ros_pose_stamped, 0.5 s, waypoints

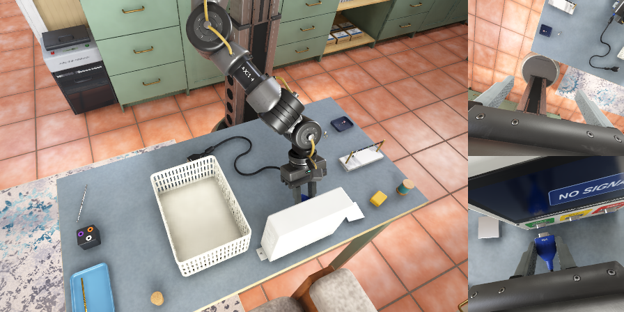R 633 -318 48, 46 -6 -89, -13 -99 0, 33. L 315 -13 465, 0 0 -100, 0 -100 0, 110. Camera 839 -692 730, -51 33 -80, 52 85 3
right_pose: {position: {x: 0.6332, y: -0.3185, z: 0.0477}, orientation: {x: 0.970, y: -0.062, z: 0.236, w: 0.016}}
right_gripper: {position: 0.0329}
left_pose: {position: {x: 0.3152, y: -0.0126, z: 0.4652}, orientation: {x: -1.000, y: 0.000, z: 0.000, w: 0.000}}
left_gripper: {position: 0.1100}

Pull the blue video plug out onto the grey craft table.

right_pose: {position: {x: 0.6246, y: -0.3223, z: 0.0473}, orientation: {x: 0.969, y: -0.062, z: 0.240, w: 0.016}}
right_gripper: {position: 0.0000}
left_pose: {position: {x: 0.3170, y: -0.0125, z: 0.4647}, orientation: {x: -1.000, y: -0.001, z: 0.000, w: 0.000}}
